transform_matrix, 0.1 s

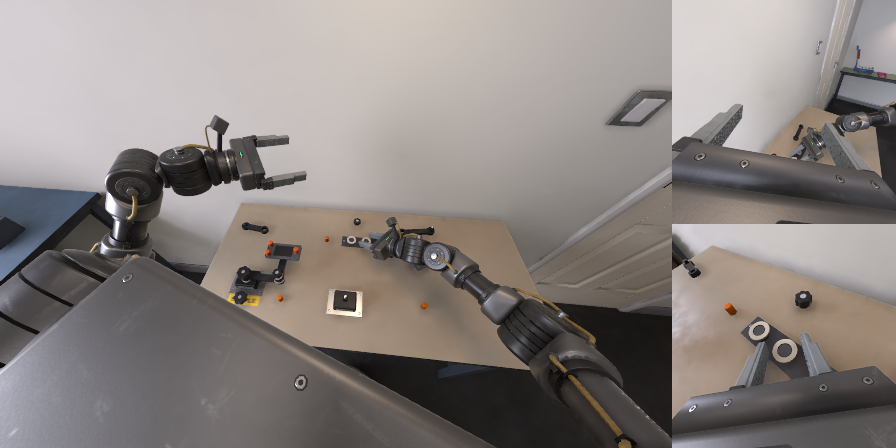R 589 127 26, 29 77 -57, 93 -36 0, 46. L 472 311 398, 77 -62 -15, -64 -75 -17, 110. Head 25 52. Camera 119 32 705, 56 26 -78, 43 -90 0
right matrix: 0.207 0.935 0.290 0.589 0.533 -0.356 0.768 0.127 0.821 -0.004 -0.572 0.026; gripper: 0.046
left matrix: 0.002 -0.640 0.768 0.472 -0.225 -0.748 -0.624 0.311 0.974 -0.172 -0.145 0.398; gripper: 0.110
head: 0.440 0.900

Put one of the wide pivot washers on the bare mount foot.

right matrix: 0.207 0.934 0.290 0.588 0.533 -0.356 0.767 0.127 0.820 -0.004 -0.572 0.026; gripper: 0.028
left matrix: 0.001 -0.642 0.767 0.472 -0.225 -0.748 -0.625 0.310 0.974 -0.172 -0.146 0.399
